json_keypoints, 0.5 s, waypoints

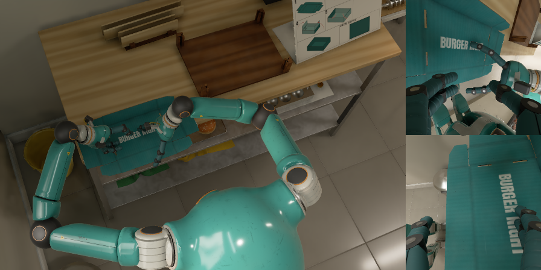R 461 113 26, -3 53 -85, 100 -3 -6, 126, tips 0 -75 145, 12 74 147, -12 75 146. L 477 198 115, -2 -69 -73, 9 -72 68, 49, tips 0 34 146, 12 -33 147, -12 -32 147. Base. Camera -224 311 1642, 37 -22 -90, -39 -92 7
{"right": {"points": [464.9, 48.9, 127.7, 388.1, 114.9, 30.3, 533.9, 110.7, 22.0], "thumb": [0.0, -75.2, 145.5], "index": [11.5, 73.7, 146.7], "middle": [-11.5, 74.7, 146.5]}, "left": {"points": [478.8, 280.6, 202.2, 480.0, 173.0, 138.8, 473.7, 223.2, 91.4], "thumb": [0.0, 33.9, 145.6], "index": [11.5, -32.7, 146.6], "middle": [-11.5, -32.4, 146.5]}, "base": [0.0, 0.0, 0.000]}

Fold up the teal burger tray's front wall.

{"right": {"points": [468.0, 49.0, 118.1, 391.5, 114.4, 23.4, 527.9, 110.2, 9.6], "thumb": [0.0, -74.9, 145.6], "index": [11.5, 73.6, 146.8], "middle": [-11.5, 61.8, 151.0]}, "left": {"points": [401.8, 257.8, 149.5, 437.9, 163.4, 76.1, 387.9, 196.9, 41.3], "thumb": [0.0, 34.1, 145.6], "index": [11.5, -32.5, 146.5], "middle": [-11.5, -32.8, 146.6]}, "base": [0.0, 0.1, 0.000]}
